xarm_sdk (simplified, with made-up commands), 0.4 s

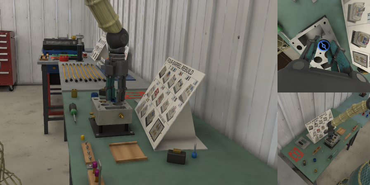R 662 -235 120, 0 -1 -100, 70 -71 0, 35. Base. Camera 447 -1247 413, 29 92 -26, 96 -28 6
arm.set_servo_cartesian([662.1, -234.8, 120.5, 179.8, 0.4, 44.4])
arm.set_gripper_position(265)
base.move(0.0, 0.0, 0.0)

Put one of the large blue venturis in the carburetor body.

arm.set_servo_cartesian([662.7, -235.3, 118.3, 179.8, 0.3, 44.4])
arm.set_gripper_position(3)
